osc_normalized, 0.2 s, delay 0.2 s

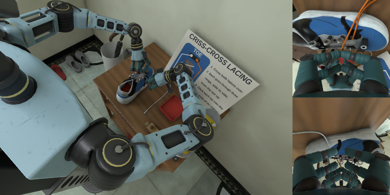R 481 -60 85, -24 60 -76, -96 -1 29, 14, tips 19 -15 109, 19 15 109, -19 15 109, -19 -15 109. L 488 -2 109, -26 -50 -83, 96 -1 -29, 0, tips 19 5 109, 19 -6 109, -19 -5 109, -19 5 109. Base. Camera 87 -280 820, 38 21 -90, 63 -77 9

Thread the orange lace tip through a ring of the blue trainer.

[-0.001, -0.004, 0.001, 0.000, 0.000, 0.000, 0.74, 0.000, 0.000, 0.000, 0.000, 0.000, 0.000, 0.000, 0.000, 0.000, 0.000, 0.000, 0.000, 0.000, 0.000, 0.000, 0.000, 0.000, 0.000, 1.00, 0.000, 0.000, 0.000, 0.000, 0.000, 0.000, 0.000, 0.000, 0.000, 0.000, 0.000, 0.000, 0.000, 0.000, 0.000]
